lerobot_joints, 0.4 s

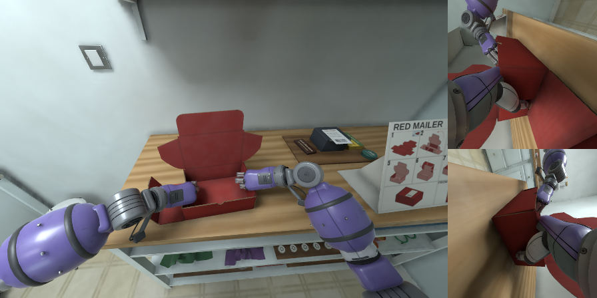R joints 35 27 -11 107 70 -68 -94, 503 -113 34, 64 21 -74, -18 98 12, 8, tips 14 35 124, 21 57 124, 4 60 124, -13 58 122. L joints 55 54 -59 121 31 -35 -32, 482 101 24, 72 3 -70, -6 100 -1, 0, tips 15 -39 124, 21 -53 125, 4 -53 125, -12 -51 121. Torso joints 453. Base. Head -4 40. Camera 160 -5 488, 76 -6 -64, -7 -100 0
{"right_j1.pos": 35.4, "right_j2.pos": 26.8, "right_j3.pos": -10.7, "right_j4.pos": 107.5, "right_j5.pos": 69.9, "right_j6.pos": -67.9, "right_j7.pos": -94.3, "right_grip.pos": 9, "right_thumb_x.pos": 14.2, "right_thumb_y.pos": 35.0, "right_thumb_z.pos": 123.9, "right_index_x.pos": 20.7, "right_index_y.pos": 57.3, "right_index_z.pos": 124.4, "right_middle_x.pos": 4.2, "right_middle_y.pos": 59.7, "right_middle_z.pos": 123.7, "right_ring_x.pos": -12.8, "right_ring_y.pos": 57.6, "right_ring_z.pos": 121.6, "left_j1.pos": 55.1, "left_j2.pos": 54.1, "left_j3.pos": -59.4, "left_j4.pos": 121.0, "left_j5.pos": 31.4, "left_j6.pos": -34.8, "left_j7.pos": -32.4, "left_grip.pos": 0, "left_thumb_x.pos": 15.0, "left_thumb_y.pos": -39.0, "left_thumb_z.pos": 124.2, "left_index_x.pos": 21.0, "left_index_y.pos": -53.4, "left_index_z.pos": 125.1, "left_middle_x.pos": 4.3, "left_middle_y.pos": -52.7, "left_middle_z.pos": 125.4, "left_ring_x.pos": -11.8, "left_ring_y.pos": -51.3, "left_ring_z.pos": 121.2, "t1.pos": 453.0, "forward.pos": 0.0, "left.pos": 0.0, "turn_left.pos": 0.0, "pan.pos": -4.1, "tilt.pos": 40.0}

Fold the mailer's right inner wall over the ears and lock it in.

{"right_j1.pos": 34.5, "right_j2.pos": 26.4, "right_j3.pos": -12.1, "right_j4.pos": 108.0, "right_j5.pos": 65.3, "right_j6.pos": -66.3, "right_j7.pos": -93.7, "right_grip.pos": 0, "right_thumb_x.pos": 16.0, "right_thumb_y.pos": 47.1, "right_thumb_z.pos": 119.9, "right_index_x.pos": 20.6, "right_index_y.pos": 54.7, "right_index_z.pos": 123.3, "right_middle_x.pos": 4.3, "right_middle_y.pos": 59.8, "right_middle_z.pos": 124.1, "right_ring_x.pos": -12.3, "right_ring_y.pos": 56.0, "right_ring_z.pos": 120.9, "left_j1.pos": 54.1, "left_j2.pos": 54.1, "left_j3.pos": -59.4, "left_j4.pos": 120.2, "left_j5.pos": 29.9, "left_j6.pos": -33.1, "left_j7.pos": -32.8, "left_grip.pos": 0, "left_thumb_x.pos": 14.9, "left_thumb_y.pos": -48.4, "left_thumb_z.pos": 121.1, "left_index_x.pos": 20.2, "left_index_y.pos": -47.1, "left_index_z.pos": 122.7, "left_middle_x.pos": 4.6, "left_middle_y.pos": -51.0, "left_middle_z.pos": 124.5, "left_ring_x.pos": -12.4, "left_ring_y.pos": -50.3, "left_ring_z.pos": 121.1, "t1.pos": 451.9, "forward.pos": 0.0, "left.pos": -0.1, "turn_left.pos": 0.0, "pan.pos": -4.1, "tilt.pos": 40.0}
